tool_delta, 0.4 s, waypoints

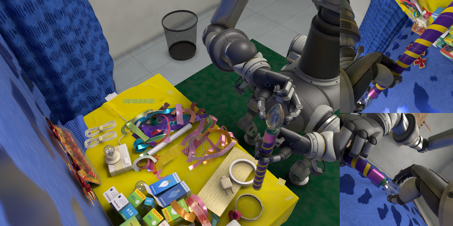R 165 469 354, -30 0 -95, 95 -4 -30, 30, tips 12 16 105, 20 59 106, 5 60 105, -9 35 47, -18 35 43. L 149 598 337, -80 -16 -58, 59 1 -81, 0, tips 12 -32 103, 19 -45 104, 5 -42 103, -8 -37 47, -18 -35 43. Camera 879, -9 77 63, 99 11 0

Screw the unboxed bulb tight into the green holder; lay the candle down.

R500499501531500500485t501515497i499494499m500493498r500500500l500500500 L500500500500500500500t501489496i499507497m500502499r500501500l500500500
